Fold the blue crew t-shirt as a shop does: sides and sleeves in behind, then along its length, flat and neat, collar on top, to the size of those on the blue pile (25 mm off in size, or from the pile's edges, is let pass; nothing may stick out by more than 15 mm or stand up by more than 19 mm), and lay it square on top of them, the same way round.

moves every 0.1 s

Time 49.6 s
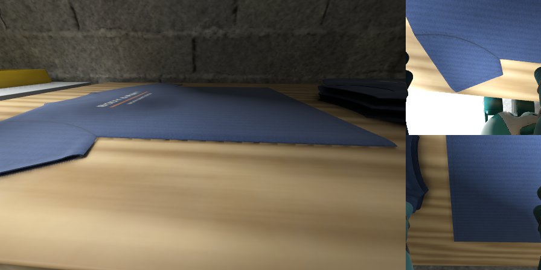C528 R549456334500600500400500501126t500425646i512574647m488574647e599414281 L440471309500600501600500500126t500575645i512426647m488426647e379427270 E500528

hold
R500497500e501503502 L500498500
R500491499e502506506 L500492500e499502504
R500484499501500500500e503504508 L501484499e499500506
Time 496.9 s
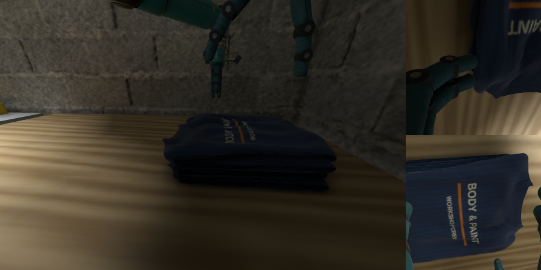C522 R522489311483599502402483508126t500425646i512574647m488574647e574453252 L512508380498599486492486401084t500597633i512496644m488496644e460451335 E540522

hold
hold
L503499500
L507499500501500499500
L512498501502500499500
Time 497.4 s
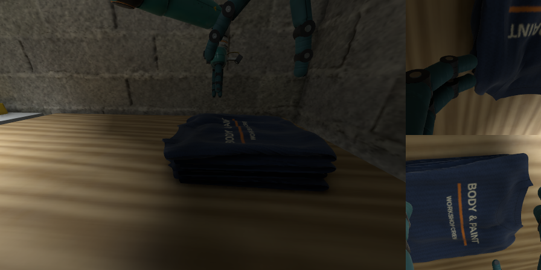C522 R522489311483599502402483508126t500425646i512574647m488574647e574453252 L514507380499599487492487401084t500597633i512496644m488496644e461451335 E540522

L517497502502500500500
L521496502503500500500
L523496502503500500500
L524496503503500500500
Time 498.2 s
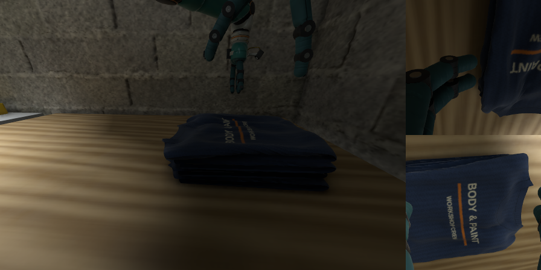C522 R522489311483599502402483508126t500425646i512574647m488574647e574453252 L531504382499600494491494401084t500597633i512496644m488496644e484453328 E540522

L509498501501500500500
L505499500
L501500501
Le499499500
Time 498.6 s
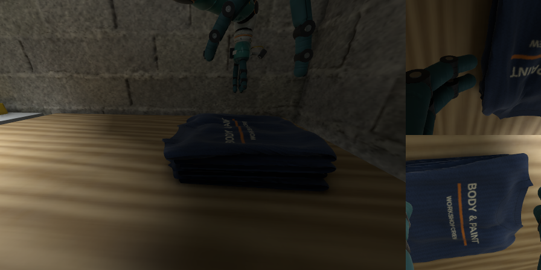C522 R522489311483599502402483508126t500425646i512574647m488574647e574453252 L533504382500600495491495401084t500597633i512496644m488496644e492454324 E540522

Re501498499 Le496499502
Le498499500
hold
hold
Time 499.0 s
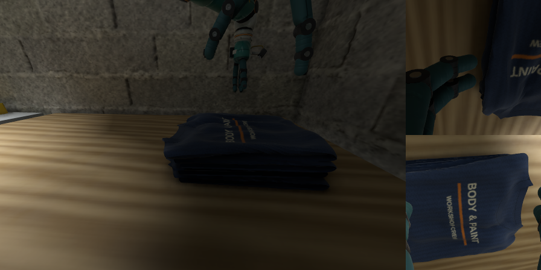C522 R522488311483599502402483508126t500425646i512574647m488574647e574452252 L533504382499600494491494401084t500597633i512496644m488496644e491453324 E540522

L496506499
L491512497498500500500
R499500500 L487515497497500500500
L488517497497500500500
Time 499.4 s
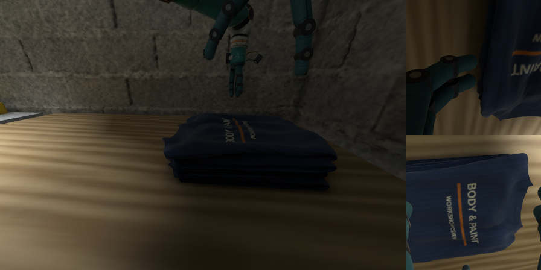C522 R522488311483599502402483508126t500425646i512574647m488574647e574452252 L529509381499600492491492401084t500597633i512496644m488496644e482451329 E540522

L489518496497500500500
L489519496497500500500
L490519497496500500500
L492519498496500500500
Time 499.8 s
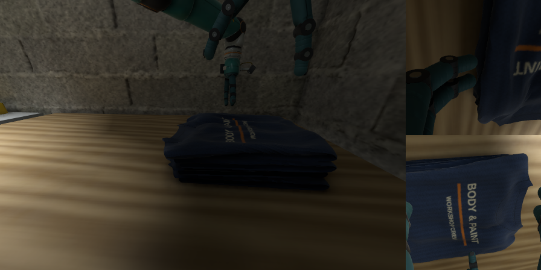C522 R522488311483599502402483508126t500425646i512574647m488574647e574452252 L525516380499599488491488401084t500597633i512496644m488496644e476454332 E540522

L494519498496500500500
L495518499496500500500
L496517499496500500500
L497516499497500501500
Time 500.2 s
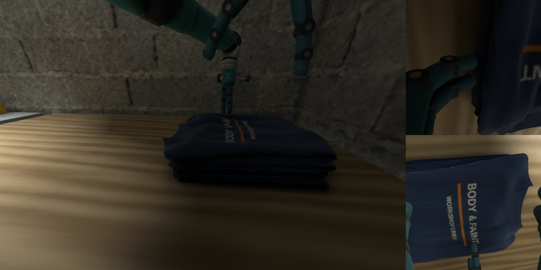C522 R522488311483599502402483508126t500425646i512574647m488574647e574452252 L523525379499598481492481402084t500597633i512496644m488496644e477460332 E540522

L497513499497500501500
L498510499497500500500
L499508500
L500505500499500500500
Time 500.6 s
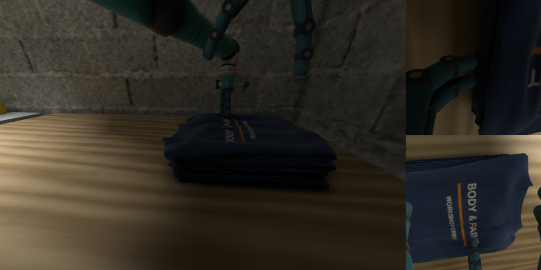C522 R522488311483599502402483508126t500425646i512574647m488574647e574452252 L522529379498597478492478403084t500597633i512496644m488496644e480464331 E540522

L500503499
L500504497499500500500
L499504497498500501500
L499503496
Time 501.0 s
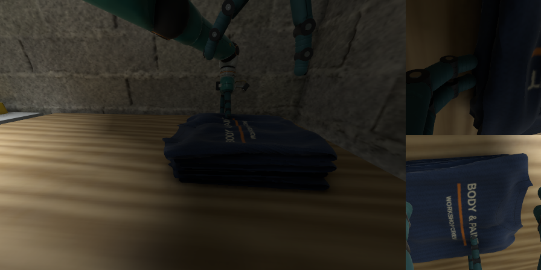C522 R522488311483599502402483508126t500425646i512574647m488574647e574452252 L522530378498597476492476403084t500597633i512496644m488496644e482466330 E540522

L500502496499500500500
L499500497499500500500
L500499496
L500498495499500500500
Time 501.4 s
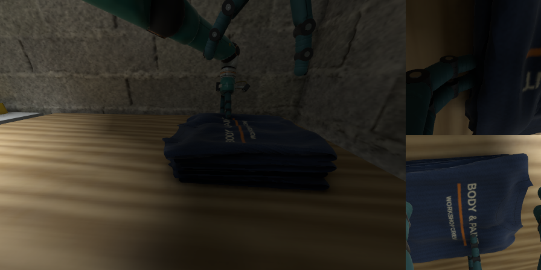C522 R522488311483599502402483508126t500425646i512574647m488574647e574452252 L522530376497597475492474404084t500597633i512496644m488496644e479465331 E540522

L500496495
L500495495
L499495495
L500496495
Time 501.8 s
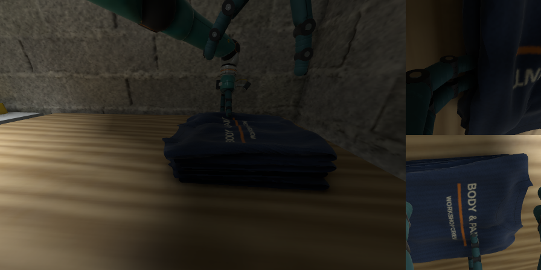C522 R522488311483599502402483508126t500425646i512574647m488574647e574452252 L522528373497597474492474404084t500597633i512496644m488496644e475462333 E540522

L500497495
L500498495
L499499497
hold
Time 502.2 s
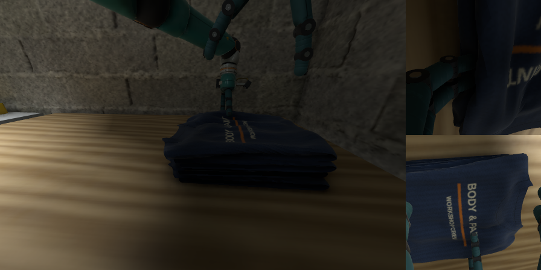C522 R522488311483599502402483508126t500425646i512574647m488574647e574452252 L522528372497597474492474404084t500597633i512496644m488496644e472460334 E540522

L500500499
hold
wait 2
L500499501
L500497501
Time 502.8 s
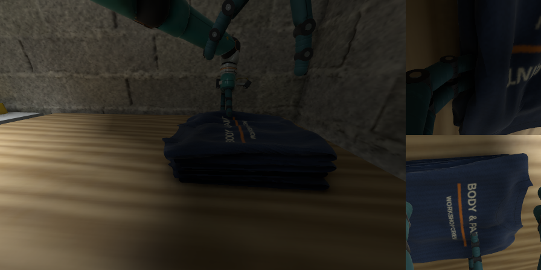C522 R522488311483599502402483508126t500425646i512574647m488574647e574452252 L522527372497597474492474404084t500597633i512496644m488496644e472460334 E540522

L500495501
L500494503
L501494506501500500500
L501494507502500500500
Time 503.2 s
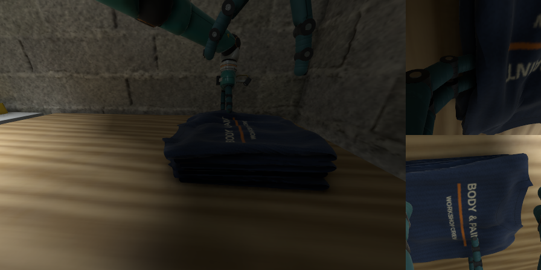C522 R522488311483599502402483508126t500425646i512574647m488574647e574452252 L522525374497597475492475404084t500597633i512496644m488496644e474460333 E540522

L501494508502500500500
L500494509502500500500
L501493506503500500500
L501491503503500499500
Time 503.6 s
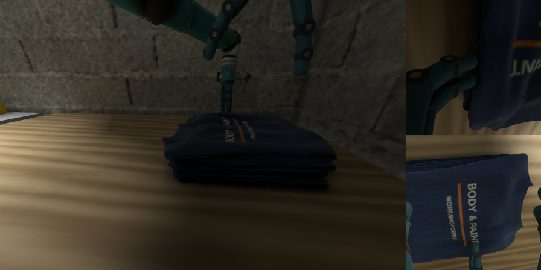C522 R522488311483599502402483508126t500425646i512574647m488574647e574452252 L522522377498598479492478403084t500597633i512496644m488496644e476459333 E540522

L500489501503500499500
L499489500
L500490497501500500500
L500493494
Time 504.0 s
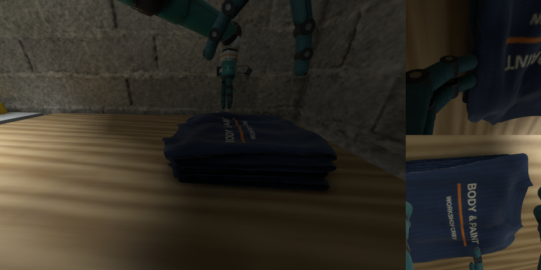C522 R522488311483599502402483508126t500425646i512574647m488574647e574452252 L522517376498598481492481402084t500597633i512496644m488496644e472455333 E540522

L499494493
L499495492
L499496494
L500498496
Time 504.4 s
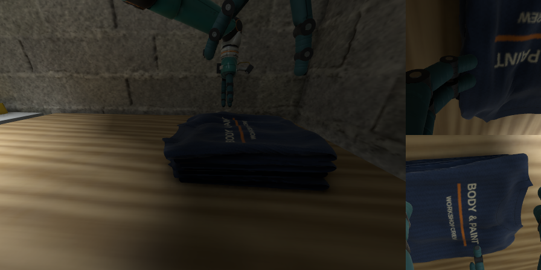C522 R522488311483599502402483508126t500425646i512574647m488574647e574452252 L522515373498598481492481402084t500597633i512496644m488496644e468452334 E540522

L500499498
hold
hold
L499502499
L499503497
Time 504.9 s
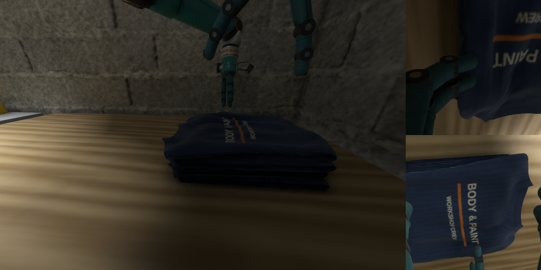C522 R522488311483599502402483508126t500425646i512574647m488574647e574452252 L522515372498598481492481402084t500597633i512496644m488496644e467452334 E540522

L498505496
L497507494
L497510494
L498511494e495499501
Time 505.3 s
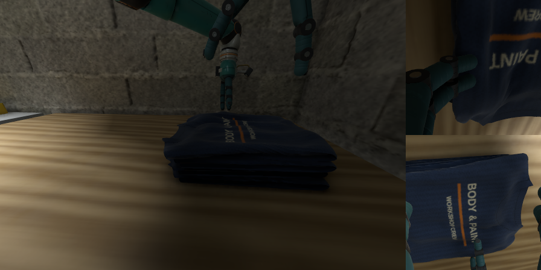C522 R522488311483599502402483508126t500425646i512574647m488574647e574452252 L520519370498598481492481402084t500597633i512496644m488496644e464452335 E540522

L499512495
L499512497
L499513498
L499511499
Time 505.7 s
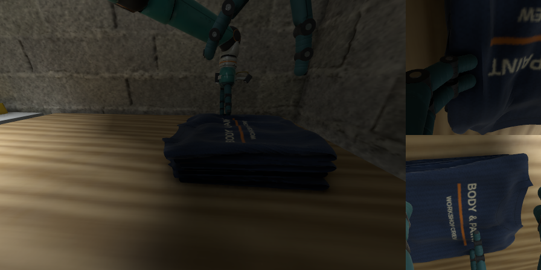C522 R522488311483599502402483508126t500425646i512574647m488574647e574452252 L520524369498598481492481402084t500597633i512496644m488496644e463453335 E540522

L500508499
L500505500
hold
hold
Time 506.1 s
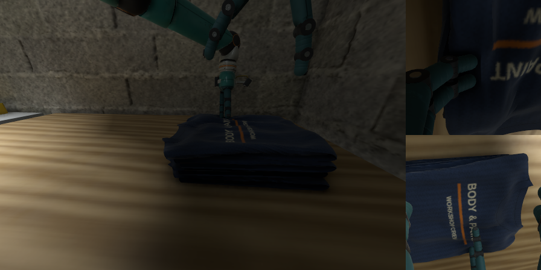C522 R522488311483599502402483508126t500425646i512574647m488574647e574452252 L520526368498598481492481402084t500597633i512496644m488496644e463454336 E540522

L500497500
L500493500
L501488500
L502485500
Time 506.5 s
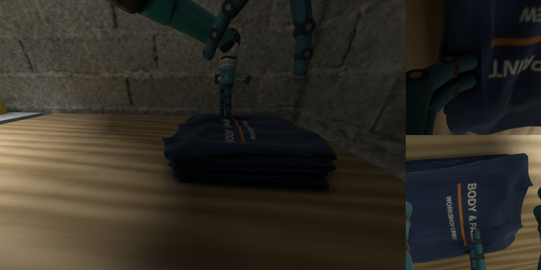C522 R522488311483599502402483508126t500425646i512574647m488574647e574452252 L520523368498598481492481402084t500597633i512496644m488496644e463453335 E540522

L507485499
L512488499
L519493498501500500500
L523499498
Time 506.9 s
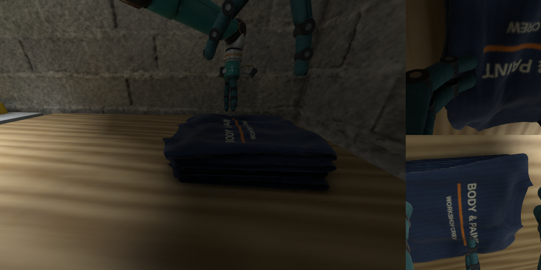C522 R522488311483599502402483508126t500425646i512574647m488574647e574452252 L525518368498598482492482402084t500597633i512496644m488496644e467452334 E540522

L520506498501500500500
L514512499
L508515500
L503515500
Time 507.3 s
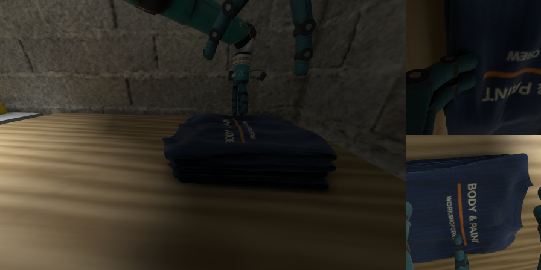C522 R522488311483599502402483508126t500425646i512574647m488574647e574452252 L532523368498598482492482402084t500597633i512496644m488496644e475455333 E540522

L501513499
L500509500
L500505500
L500501500
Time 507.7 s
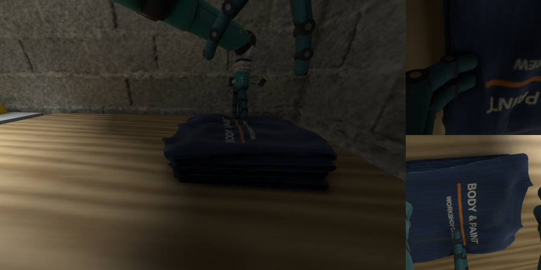C522 R522488311483599502402483508126t500425646i512574647m488574647e574452252 L532526367498598482492482402084t500597633i512496644m488496644e475457333 E540522

L500497500
L500492500
L501488500
L502485500
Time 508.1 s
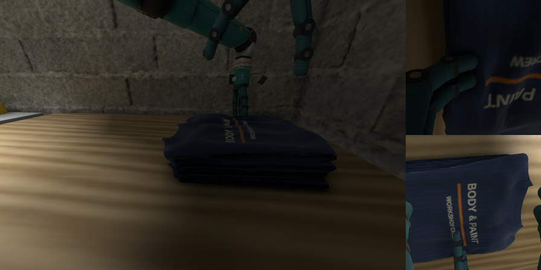C522 R522488311483599502402483508126t500425646i512574647m488574647e574452252 L532524367498598482492482402084t500597633i512496644m488496644e475456333 E540522

L507485499501500500500
L512487499
L518492498502500500500
L521499496502500500500
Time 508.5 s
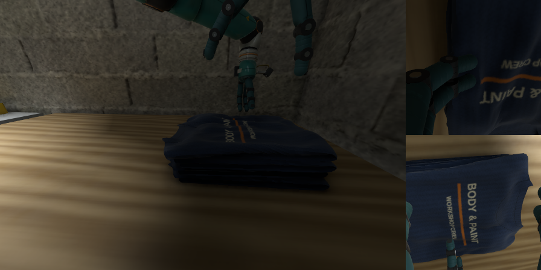C522 R522488311483599502402483508126t500425646i512574647m488574647e574452252 L537518367499599484492484402084t500597633i512496644m488496644e479454331 E540522

L519506497502500500500
L515511498
L509514499
L504515500
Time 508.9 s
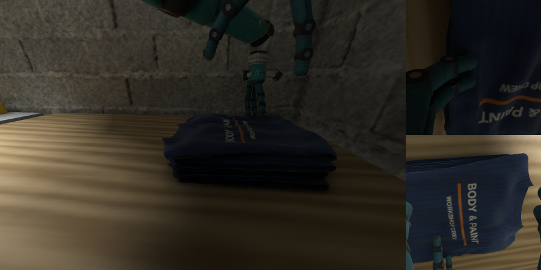C522 R522488311483599502402483508126t500425646i512574647m488574647e574452252 L543522366498599485492485401084t500597633i512496644m488496644e487458328 E540522

L501513500
L500510500
hold
L500501500
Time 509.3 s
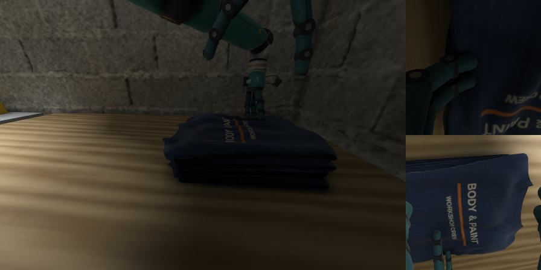C522 R522488311483599502402483508126t500425646i512574647m488574647e574452252 L544527366499599486492486401084t500597633i512496644m488496644e487460327 E540522

L500494500501500500500
L500487500
L501481501502500500500
L503479500503500500500
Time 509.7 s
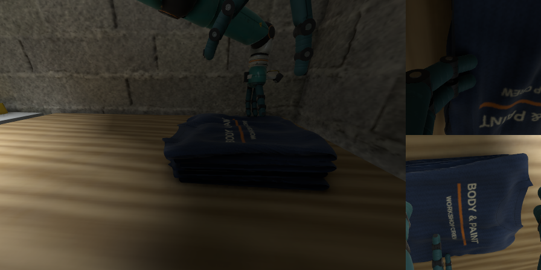C522 R522488311483599502402483508126t500425646i512574647m488574647e574452252 L544522366499599487492487401084t500597633i512496644m488496644e486457328 E540522

L509479500504500499500
L514483500504500499500
L516488500504500500500
L513493500503500500500
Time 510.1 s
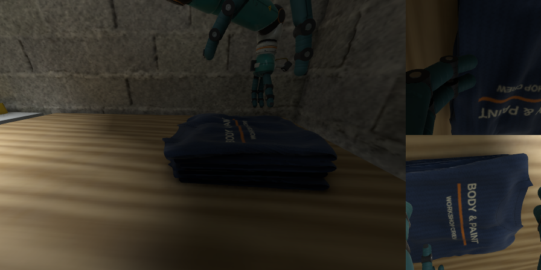C522 R522488311483599502402483508126t500425646i512574647m488574647e574452252 L548515366500600493492492401084t500597633i512496644m488496644e490454325 E540522

L507497500
L502499500
hold
hold
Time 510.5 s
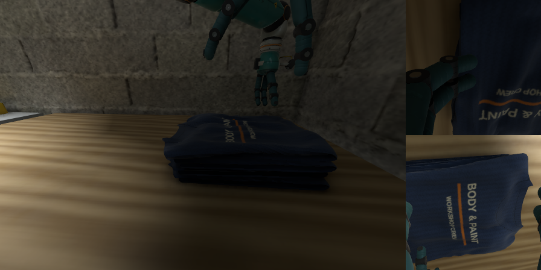C522 R522488311483599502402483508126t500425646i512574647m488574647e574452252 L551514366500600494492494400084t500597633i512496644m488496644e492454324 E540522

R501500500t500504500i500496500m500496500 Lt500483510i500495502m500495502
R502501500t500505500i500495500m500495500 L500500500500499500500t500473513
R504501500 L501499500501497500500
R506501500t500504499i500497499m500496499 L501498500501496500500t500485505
